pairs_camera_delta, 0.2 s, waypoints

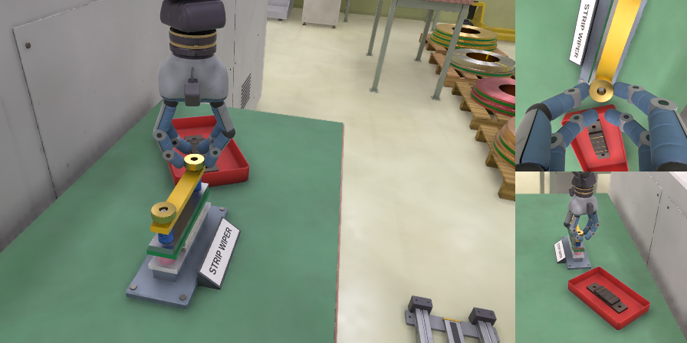R -94 -29 601, -7 84 54, -99 1 -16, 25, tips 19 -20 147, 18 21 147, -18 12 144, -18 -12 144. Base. Camera 433, 6 -84 -54

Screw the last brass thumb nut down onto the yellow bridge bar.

position x=+9 y=+1 z=-1 rotation rx=-1.7 ry=+24.3 rz=+15.4 grip=-15 thumb thumb_x=+0 thumb_y=+7 thumb_z=-2 index index_x=-1 index_y=-10 index_z=-3 middle middle_x=+0 middle_y=+0 middle_z=+0 ring ring_x=+0 ring_y=+0 ring_z=+0 | base forward=+0 left=+0 turn_left=+0.0
